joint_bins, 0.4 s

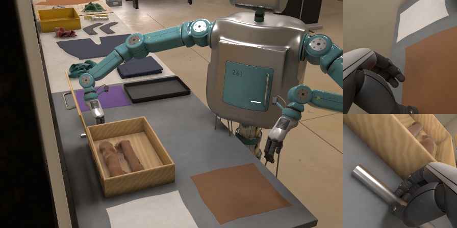R joints 52 72 -79 45 146 -62 -104, 384 -583 865, 0 0 -100, 63 77 0, 13, tips 17 47 119, 21 74 125, 4 75 124. L joints 47 58 -57 137 36 -80 58, 400 197 992, 0 0 -100, -98 21 0, 48, tips 15 -16 125, 21 -78 125, 4 -79 126. Torso joints 372. Base. Camera 1498 376 1736, -77 -41 -48, -47 88 0

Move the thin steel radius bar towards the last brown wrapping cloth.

127 128 129 125 129 126 126 0 129 130 127 128 128 128 129 126 128 128 128 128 128 128 128 128 128 128 128 128 128 128 128 128 128 128 128 128 128 128
